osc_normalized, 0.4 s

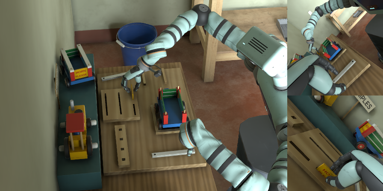R 662 -208 61, 0 0 -100, 100 4 0, 14, tips 13 26 104, 18 53 105, 4 53 105. L 498 218 157, 0 0 -100, -7 100 0, 15, tips 13 -20 104, 13 -59 105, 5 -37 62. Base. Camera 714 1273 1339, -5 -75 -66, -100 7 0

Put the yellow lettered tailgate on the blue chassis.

[0.000, 0.000, 0.000, 0.000, 0.000, 0.000, 0.92, 0.000, 0.026, -0.001, 0.000, -0.031, -0.001, -0.006, -0.034, -0.001, 0.000, 0.000, 0.000, 0.000, 0.000, 0.000, 0.62, 0.000, 0.000, 0.000, 0.000, 0.000, 0.000, 0.000, 0.000, 0.000, 0.000, 0.000, 0.000]
